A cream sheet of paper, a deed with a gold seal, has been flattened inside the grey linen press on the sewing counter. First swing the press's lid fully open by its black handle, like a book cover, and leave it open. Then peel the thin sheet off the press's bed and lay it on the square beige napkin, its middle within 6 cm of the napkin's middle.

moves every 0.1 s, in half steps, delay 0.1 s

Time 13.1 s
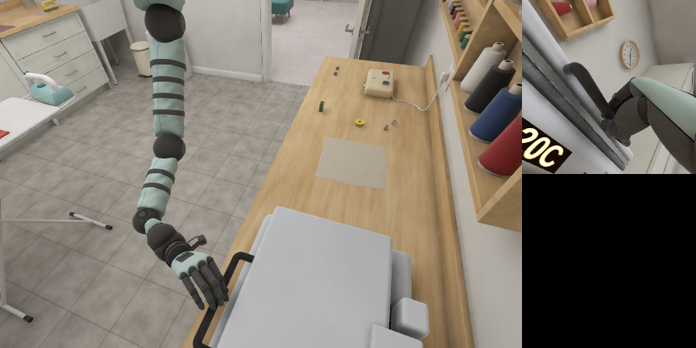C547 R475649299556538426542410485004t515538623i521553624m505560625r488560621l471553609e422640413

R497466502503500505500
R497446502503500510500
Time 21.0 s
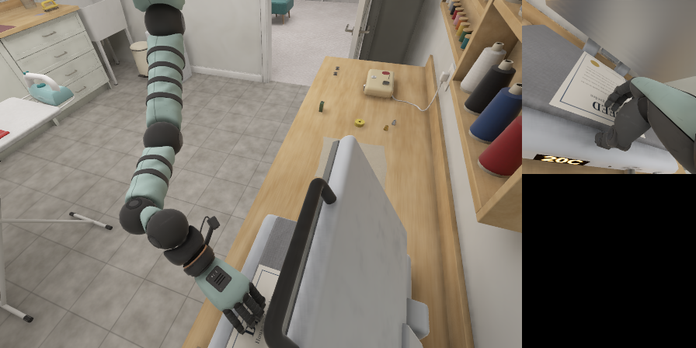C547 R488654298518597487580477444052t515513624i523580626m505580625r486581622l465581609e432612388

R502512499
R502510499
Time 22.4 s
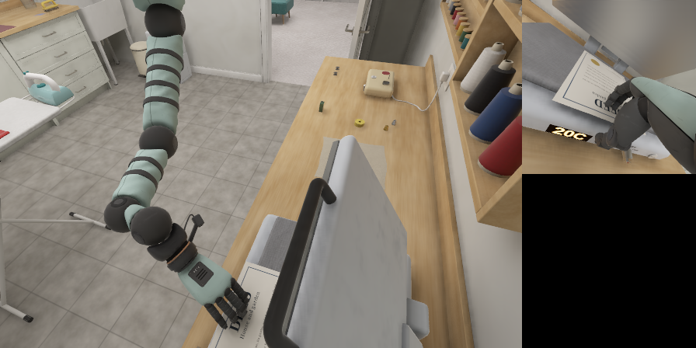C547 R479655300520597486580476445054t515513624i523580625m505584626r486581622l465581609e426617391

hold
Rm500491499
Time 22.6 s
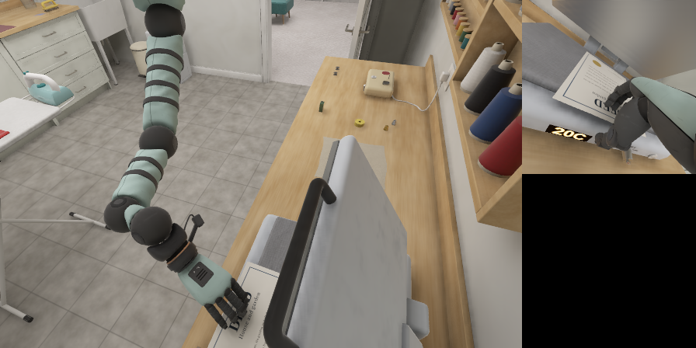C547 R479655300520597486580476445053t515513624i523580626m505583626r486581622l465581609e426617391

Rm500491499
Rm500491499
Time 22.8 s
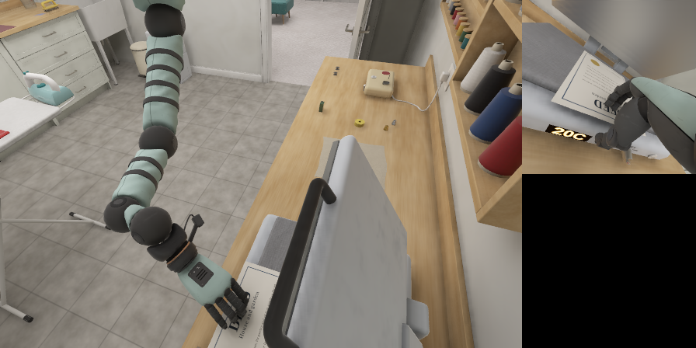C547 R478655300520597486580476445053t515513624i524580626m505582625r486581622l465581609e426617391

hold
hold
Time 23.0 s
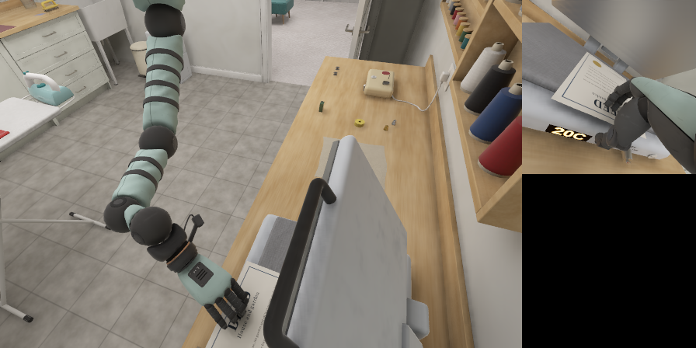C547 R478655300520597486580476445052t515513624i524580626m505581625r486581622l465581609e426617391

hold
Rm500493500
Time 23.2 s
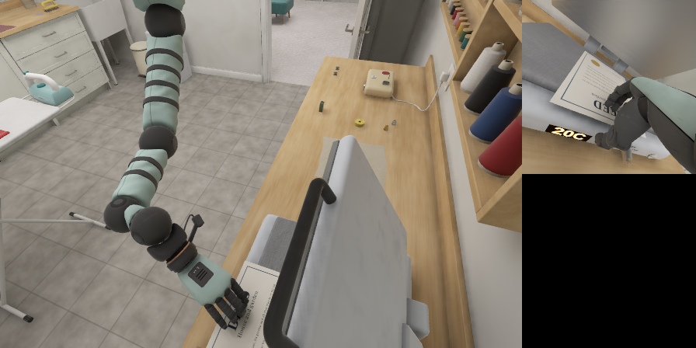C547 R478655300520597486580476445052t515513624i524580626m505580625r486581622l465581609e426617391

hold
R499500503500500500500
R500498504501500497500
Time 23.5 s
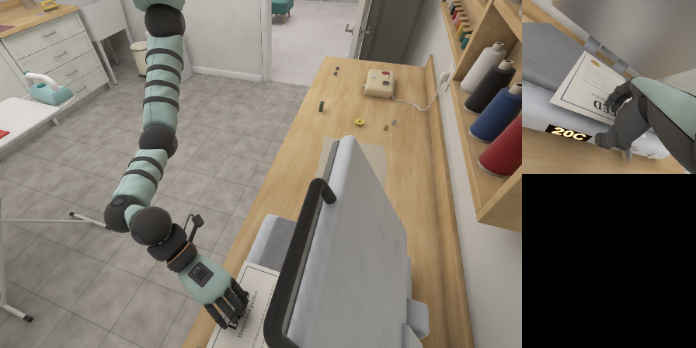C547 R478655300520597486580476445052t515513624i524580626m505580625r486581622l465581609e426617391

R501496506502502496500t500502500i500498500m500498500r500498500l500498500
R503496501499502494500t500503500r500495500l501495500
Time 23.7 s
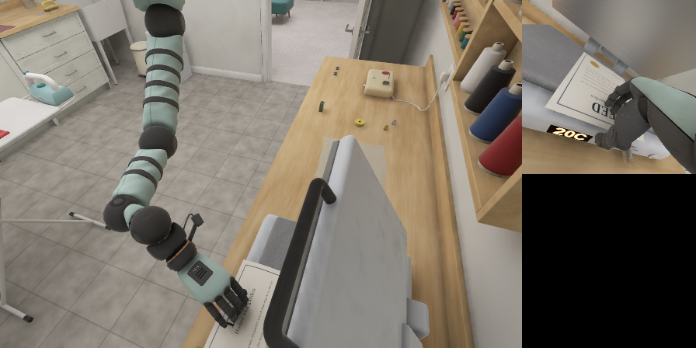C547 R479655301521597486579475445049t515513624i524580626m505574625r486581622l465581609e426618391

R502502499494500490500t500508500i500496500m500499500r501492500l502492500
R503502498494500490500t500502500m500501500r500498500l500498500
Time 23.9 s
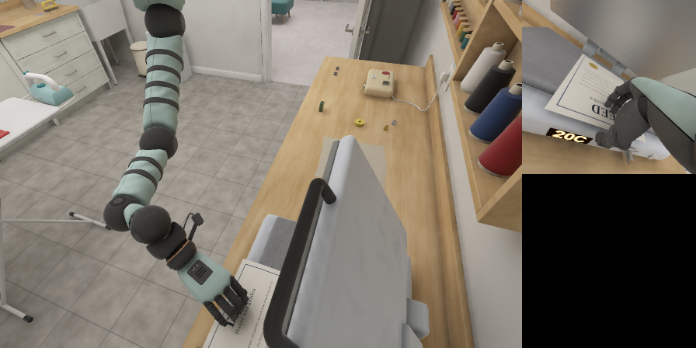C547 R479654301523596485578473444047t515515624i523579626m505574625r486579622l465579609e426618392

R503500498493500492500t500504500i500495499m500499500r500497500l500498500
R505500497493500492500i500498500l500499500
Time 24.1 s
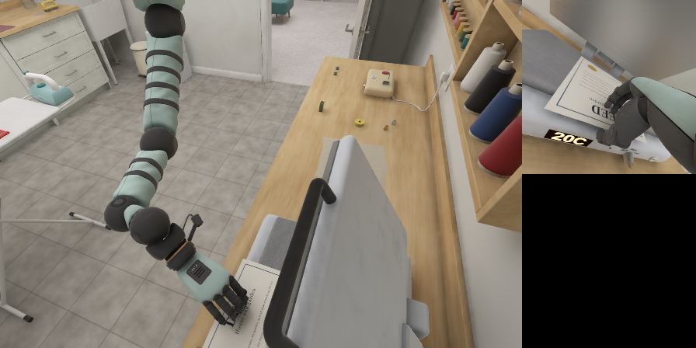C547 R479654301527595483577468445041t515519624i523577626m505573625r487574622l466575609e425620393

R503502498495500491500t500507499i500497499m500498500r501494500l501494500
R502500496495500491500t500501500i500498500m500498500r500498500l501498500
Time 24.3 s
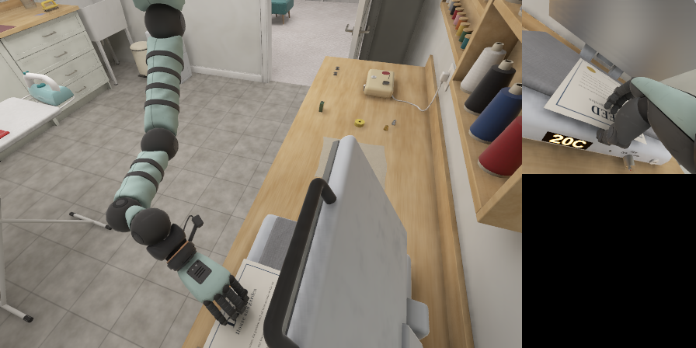C547 R480654300530593480576464446039t515520624i523575625m505573625r487573622l466574609e425621394

R501502497492500491500t500503500i500495500m500496500r500496500l501496500
R503502498490500487500t500503500m500496500r500497500l501497500
